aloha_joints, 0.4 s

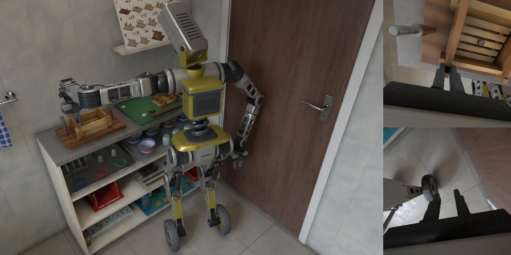R joints 16 45 -112 69 0 -22 106, 81 -330 466, 0 0 -100, 0 -100 0, 30. L joints 74 117 -84 102 95 -81 6, 211 586 947, 0 0 -100, 34 -94 0, 11. Torso joints 413. Base. Camera -1190 479 1743, 78 -30 -55, -35 -93 0
[1.296, 2.035, -1.464, 1.787, 1.664, -1.406, 0.097, 0.10, 0.281, 0.778, -1.960, 1.208, -0.001, -0.392, 1.846, 0.27, 0.413, 0.000, 0.000, 0.000]

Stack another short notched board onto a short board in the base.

[1.287, 2.029, -1.508, 1.788, 1.655, -1.354, 0.091, 0.00, 0.281, 0.778, -1.959, 1.207, -0.002, -0.392, 1.846, 0.27, 0.413, 0.000, 0.000, 0.000]
